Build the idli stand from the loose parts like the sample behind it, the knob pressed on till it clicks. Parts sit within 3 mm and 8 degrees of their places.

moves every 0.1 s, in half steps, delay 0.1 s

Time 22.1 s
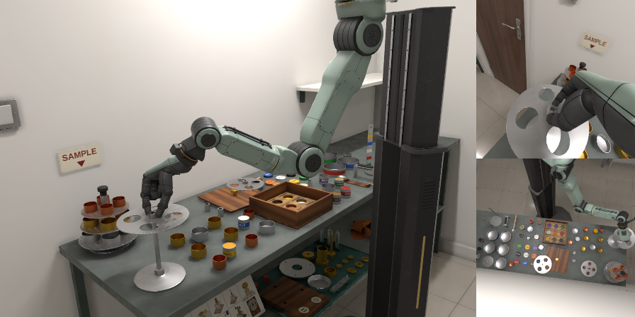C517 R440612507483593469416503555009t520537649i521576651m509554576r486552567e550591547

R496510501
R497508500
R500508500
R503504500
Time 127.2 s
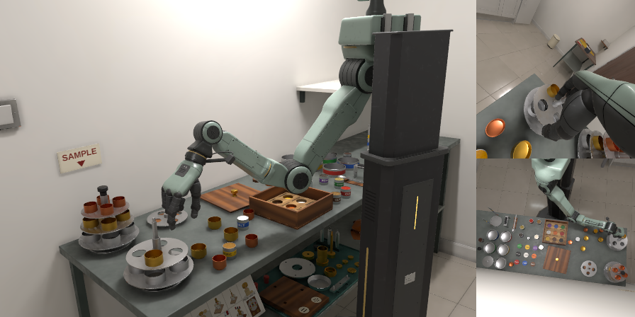C517 R460623517490599505443499418046t519511649i519600650m508552590r486549579e545611566

R556542576505466504500
R533560566504468505500
R504576552504470505500
R480584530504474505500
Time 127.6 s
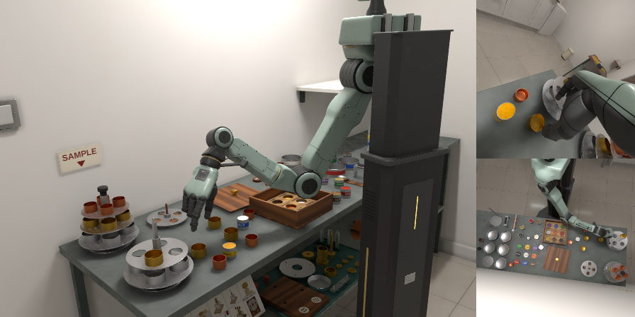C517 R469634533483598505465499406046t519511649i519600650m508552590r486549580e555620577

R466580511504478505500
R475564504502486503500
R488544501500492503500
R497522500500496503500
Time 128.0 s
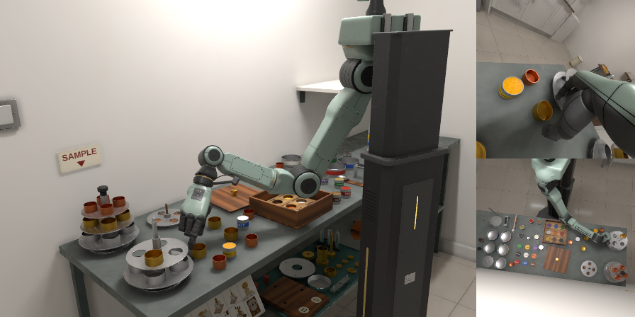C517 R464650535480598504479500402046t519511649i519600650m508552590r486549580e556621580

hold
hold
hold
hold
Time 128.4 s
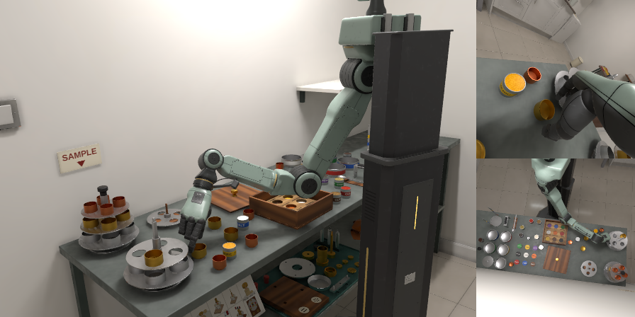C517 R463651535479598504480500402046t519511649i519600650m508552590r486549580e556621580

R504510499t500503500i500497500
R510520497t500505500i500496500
R513522497i500496500
R512518499t500504500i500495500
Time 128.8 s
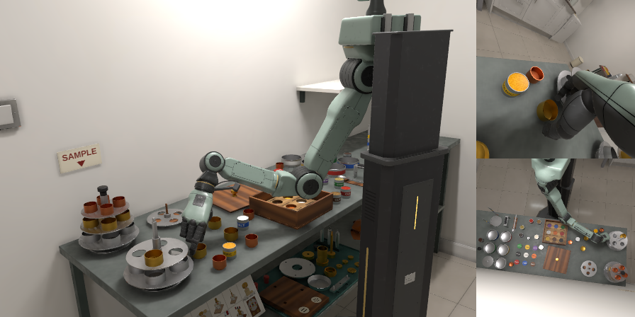C517 R465654535479598504480500402041t519515649i519597650m508552590r486549580e558622580

R506514498t500504500i500495500
R502510499t500504500i500495500
R500506500t500504500i500494500
Rt500504500i500494500
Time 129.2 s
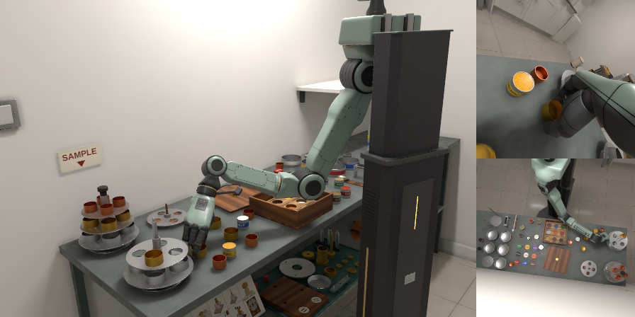C517 R466657535479598504480500402034t519519649i519591650m508552590r486549580e560623580

Rt500504500i500494500
Rt500504500i500494500
Rt500501500i500498500
Rt501505499i501495499m500500499r500500499
R500498500t501509498i501491498m500499496r500500496
R500486500t501511498i501489498
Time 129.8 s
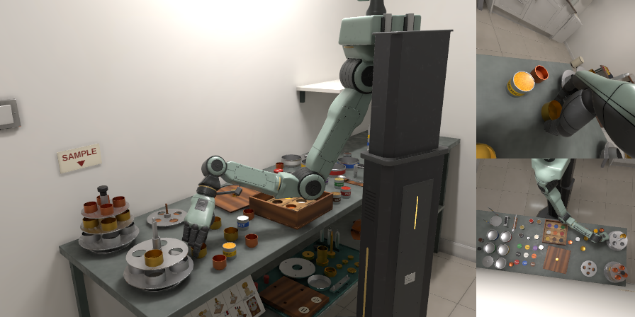C517 R466657535479598504480500402028t519522649i520586650m508552589r486549580e560623580

R500468500i501490498m500500496r500500496
R500450500t501511499i502489498m500500496r500500497
R497434500m500500496r500500497
R489418499m500500496r500501497
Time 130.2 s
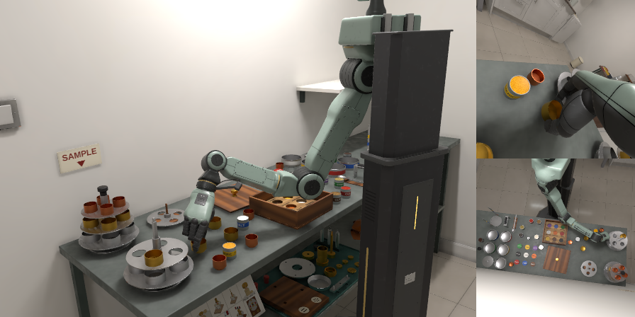C517 R466651535479598504480500402027t520523649i520585650m509552584r486549575e558622580

R477408500
R456412498i501489498m500500496r500501497
R435428497
R415456494m500501497r500501497
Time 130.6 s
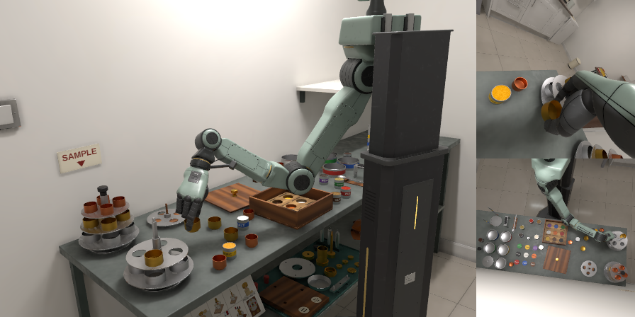C517 R460632534479598504480500402027t520523649i520585650m509552580r486550571e547616578

R405484487
R410496471
R421498452m500501499r500501499
R438500432
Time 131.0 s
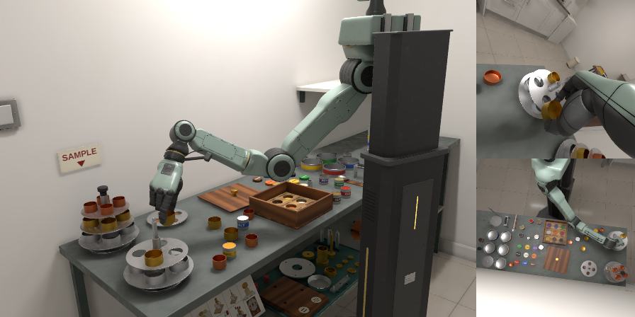C517 R441626531480598504480500402027t520523649i520585650m508553577r486551568e531601575

R452502414
R464514410
R474528417500500503500
R483536442
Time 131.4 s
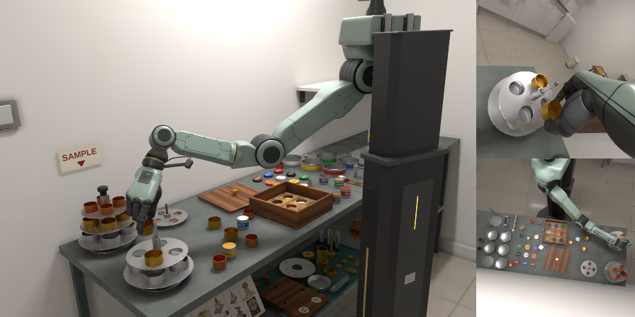C517 R429627514481598504480501402027t520523649i520585650m508554576r486552568e522587566

R493536470
R498526491
R502512499
hold
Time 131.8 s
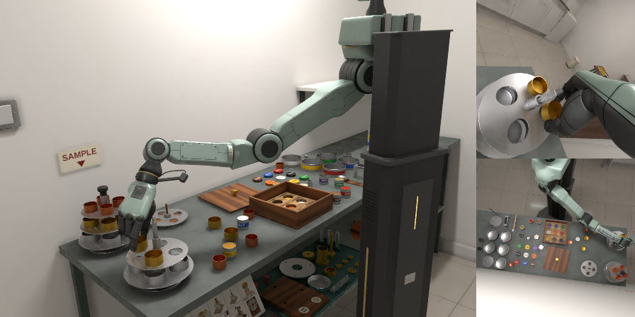C517 R427634506480598505480501402027t520523649i520585650m508554576r486552568e521582562

hold
hold
R499504498
R499508498500500503500
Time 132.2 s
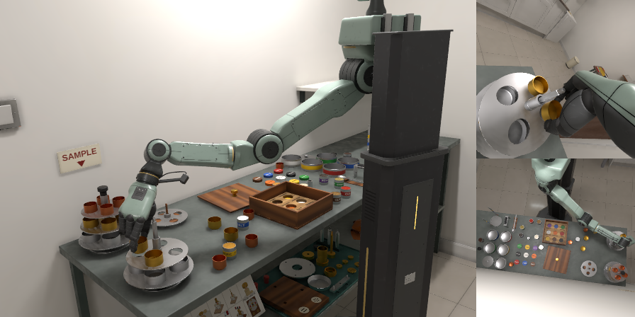C517 R427635506480598504480500402027t520523649i520585650m508554576r486552568e521583562

R499512498
R500516500
R500512500
R501508502
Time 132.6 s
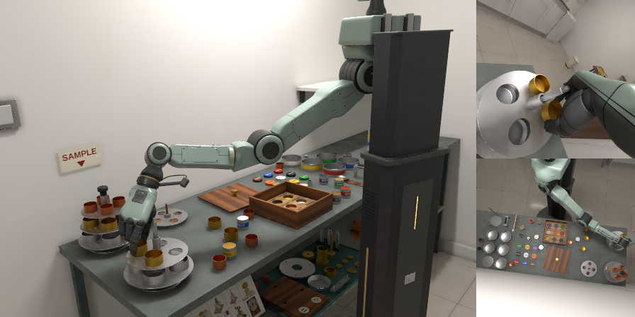C517 R427637505478598504480500402027t520523649i520585650m508554576r486552568e521583562

R501504502
hold
hold
hold
hold
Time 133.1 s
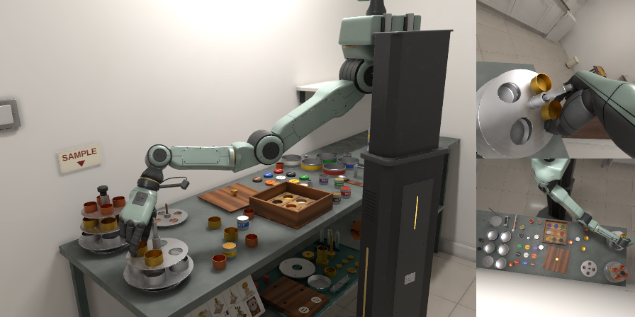C517 R427638505478598504480500402027t520523649i520585650m508554576r486552568e521584562

R500500500500500497500t500506499i501494499
Rt500499500i500499500
Ri500501500
hold
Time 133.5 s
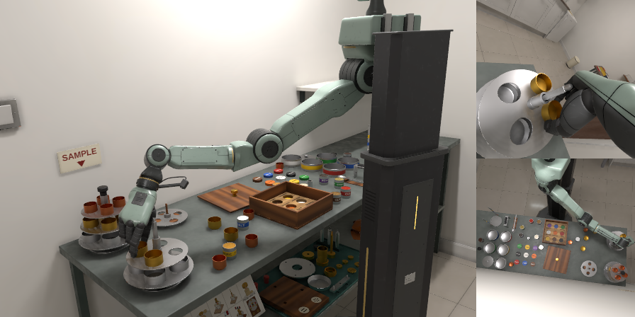C517 R427638505480598504480500402029t519521649i520586650m508554576r486552568e521582562

R500496500t500499500i500501500
R500490500i500501500
R500474500t500495500i500505500m500500501r500500501
R502456503499502498500t500493500i500509500m500499506r500498505
